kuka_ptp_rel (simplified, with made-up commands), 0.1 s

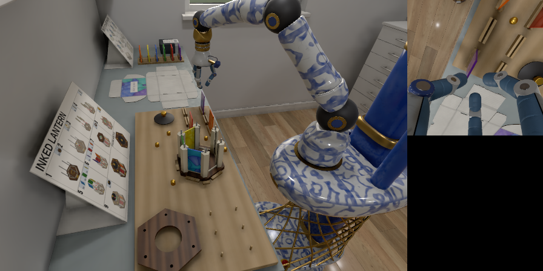R joints 34 37 -26 77 15 71 -59, 398 -410 175, -2 1 -100, 100 -2 -2, 25, tips 0 -21 146, 18 10 146, -18 10 146. Torso joints 494. Base. Camera 584 487 639, -17 -75 -64, -98 19 3

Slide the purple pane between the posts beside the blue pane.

PTP_REL {A1 0.20, A2 0.55, A3 0.13, A4 0.39, A5 -0.06, A6 -1.17, A7 -0.69}
